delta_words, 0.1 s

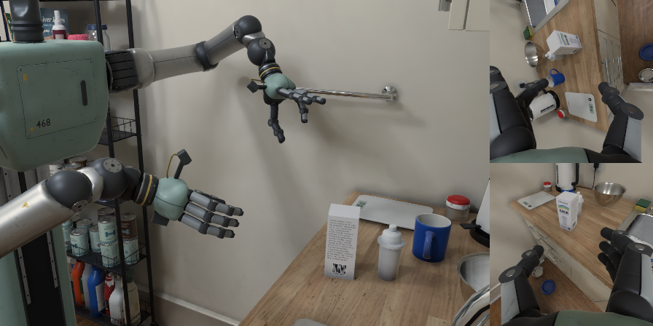R -42 373 799, 89 39 22, 27 -7 -96, 90, tips 0 -55 145, 23 53 147, 0 53 147, -23 53 147. L 122 268 1090, 33 75 -57, -49 66 57, 81, tips 0 54 146, 23 -102 129, 0 -45 147, -23 -102 129. Camera 558, 0 32 95, 100 0 0

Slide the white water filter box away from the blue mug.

R right 30 down 11 away 23 tipaway 1 cw 7 tipright 2 open 3t500499500i500502500m500502500r500502500 L right 9 down 13 near 29 tipaway 7 cw 7 tipright 3 close 1t500495500i500500499m500496500r500500499
